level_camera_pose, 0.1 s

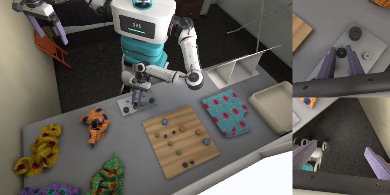R -442 530 661, 0 100 0, -94 0 34, 128. L -30 901 504, -17 87 -45, -93 0 36, 27. Base. Camera 954, 4 85 52, 100 -5 0
R389632415500600500406500534128 L493725376483587455407500536027 B500500500

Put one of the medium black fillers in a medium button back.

L492726374483587455407500536020
